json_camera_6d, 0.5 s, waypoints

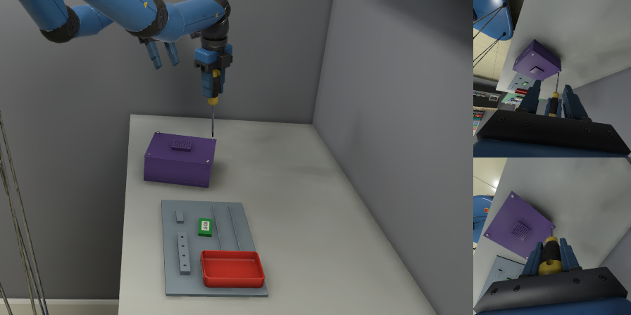R -63 -179 1682, -4 85 53, 67 -37 64, 31. L -198 -269 1783, 33 94 -7, 82 -25 52, 44. Base. Camera 735, 11 -91 -40
{"right": {"position": [-0.063, -0.179, 1.682], "rotation": [-0.737, -0.379, 0.559, 0.675, -0.366, 0.641], "gripper": 0.031}, "left": {"position": [-0.198, -0.269, 1.783], "rotation": [-0.475, 0.227, 0.850, 0.816, -0.247, 0.522], "gripper": 0.044}, "base": [0.000, 0.000, 0.000]}

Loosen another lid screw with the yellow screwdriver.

{"right": {"position": [-0.064, -0.170, 1.685], "rotation": [-0.930, -0.219, 0.296, 0.367, -0.479, 0.797], "gripper": 0.000}, "left": {"position": [-0.198, -0.269, 1.782], "rotation": [-0.475, 0.227, 0.850, 0.816, -0.247, 0.522], "gripper": 0.044}, "base": [0.000, 0.000, 0.000]}
